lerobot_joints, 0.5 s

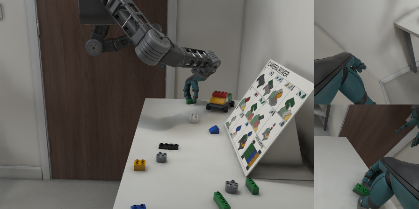R joints 36 37 -62 88 87 -70 -80, 414 -111 26, -1 0 -100, -41 91 0, 32, tips 15 23 124, 24 70 125, 6 71 125, -10 40 66. L joints -27 11 -4 139 1 -74 11, 360 232 121, 1 0 -100, -100 0 -1, 96, tips 15 12 123, 21 -106 124, 4 -106 125, -13 -107 122. Torso joints 385. Base. Camera 158 -1616 449, 6 96 -29, 100 -6 1
{"right_j1.pos": 35.9, "right_j2.pos": 37.1, "right_j3.pos": -62.4, "right_j4.pos": 88.3, "right_j5.pos": 86.7, "right_j6.pos": -70.3, "right_j7.pos": -79.9, "right_grip.pos": 34, "right_thumb_x.pos": 15.2, "right_thumb_y.pos": 23.3, "right_thumb_z.pos": 124.0, "right_index_x.pos": 23.7, "right_index_y.pos": 70.1, "right_index_z.pos": 125.1, "right_middle_x.pos": 6.0, "right_middle_y.pos": 71.0, "right_middle_z.pos": 125.0, "right_ring_x.pos": -9.8, "right_ring_y.pos": 40.0, "right_ring_z.pos": 65.6, "left_j1.pos": -27.4, "left_j2.pos": 10.9, "left_j3.pos": -3.6, "left_j4.pos": 138.9, "left_j5.pos": 1.1, "left_j6.pos": -73.8, "left_j7.pos": 11.1, "left_grip.pos": 100, "left_thumb_x.pos": 15.0, "left_thumb_y.pos": 12.0, "left_thumb_z.pos": 123.1, "left_index_x.pos": 21.1, "left_index_y.pos": -105.7, "left_index_z.pos": 124.2, "left_middle_x.pos": 4.0, "left_middle_y.pos": -106.2, "left_middle_z.pos": 125.3, "left_ring_x.pos": -12.6, "left_ring_y.pos": -106.9, "left_ring_z.pos": 121.5, "t1.pos": 384.9, "forward.pos": 0.0, "left.pos": 0.0, "turn_left.pos": 0.0}

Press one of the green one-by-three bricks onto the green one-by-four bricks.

{"right_j1.pos": 36.0, "right_j2.pos": 37.0, "right_j3.pos": -62.9, "right_j4.pos": 87.7, "right_j5.pos": 86.7, "right_j6.pos": -69.7, "right_j7.pos": -80.3, "right_grip.pos": 33, "right_thumb_x.pos": 15.4, "right_thumb_y.pos": 23.6, "right_thumb_z.pos": 124.6, "right_index_x.pos": 23.7, "right_index_y.pos": 70.4, "right_index_z.pos": 124.8, "right_middle_x.pos": 6.0, "right_middle_y.pos": 70.4, "right_middle_z.pos": 125.7, "right_ring_x.pos": -9.8, "right_ring_y.pos": 40.0, "right_ring_z.pos": 66.6, "left_j1.pos": -27.4, "left_j2.pos": 10.9, "left_j3.pos": -3.6, "left_j4.pos": 138.9, "left_j5.pos": 1.1, "left_j6.pos": -73.7, "left_j7.pos": 11.1, "left_grip.pos": 100, "left_thumb_x.pos": 15.0, "left_thumb_y.pos": 12.0, "left_thumb_z.pos": 123.1, "left_index_x.pos": 21.1, "left_index_y.pos": -105.6, "left_index_z.pos": 124.2, "left_middle_x.pos": 4.0, "left_middle_y.pos": -106.2, "left_middle_z.pos": 125.3, "left_ring_x.pos": -12.6, "left_ring_y.pos": -106.9, "left_ring_z.pos": 121.5, "t1.pos": 385.3, "forward.pos": -0.2, "left.pos": 0.0, "turn_left.pos": 0.0}
